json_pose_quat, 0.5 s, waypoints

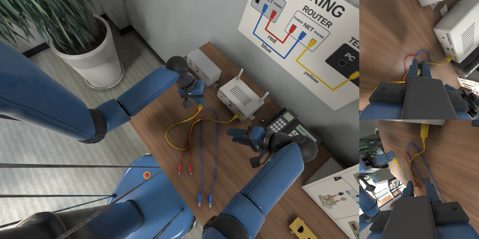R 479 -30 104, -25 66 -71, 26 -66 -71, 33. L 482 163 70, 29 -35 -89, 57 -69 46, 12. Base. Camera 199 -71 754, 22 30 -93, 81 -59 0
{"right": {"position": [0.479, -0.030, 0.104], "rotation": [0.377, -0.908, -0.169, 0.065], "gripper": 0.033}, "left": {"position": [0.482, 0.163, 0.070], "rotation": [0.219, 0.915, 0.329, 0.082], "gripper": 0.012}, "base": [0.000, 0.000, 0.000]}

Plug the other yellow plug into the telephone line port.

{"right": {"position": [0.480, -0.030, 0.104], "rotation": [0.376, -0.909, -0.168, 0.066]}, "left": {"position": [0.494, 0.042, 0.078], "rotation": [0.344, 0.914, 0.199, 0.078], "gripper": 0.000}}
